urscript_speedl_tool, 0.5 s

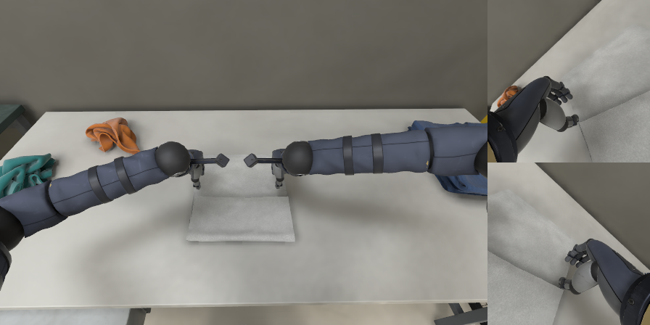R 100 546 429, 0 100 -1, -1 1 100, 37, tips 15 21 124, 21 72 125, 4 73 125, -13 73 122, -27 75 109. L -135 548 427, 0 100 -1, 2 -1 -100, 36, tips 15 -21 124, 21 -73 125, 4 -72 125, -13 -73 122, -27 -75 109. Base. Head 0 48. Camera 1416, 0 74 67, 100 0 0

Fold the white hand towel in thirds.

speedl(in_tool([-0.009, 0.169, 0.009, 0.00, 0.00, 0.00]), a=5) # right
rq_move(157) # right
set_thumb([0.000, 0.000, 0.000]) # right
set_index([0.000, 0.000, 0.000]) # right
set_middle([0.000, 0.000, 0.000]) # right
set_ring([0.000, 0.000, 0.000]) # right
set_little([0.000, 0.000, 0.000]) # right
speedl(in_tool([-0.008, -0.170, 0.010, 0.00, 0.00, 0.00]), a=5) # left
rq_move(158) # left
set_thumb([0.000, 0.000, 0.000]) # left
set_index([0.000, 0.000, 0.000]) # left
set_middle([0.000, 0.000, 0.000]) # left
set_ring([0.000, 0.000, 0.000]) # left
set_little([0.000, 0.000, 0.000]) # left
set_base([0.000, 0.000, 0.000])
set_head([0.00, 0.00])
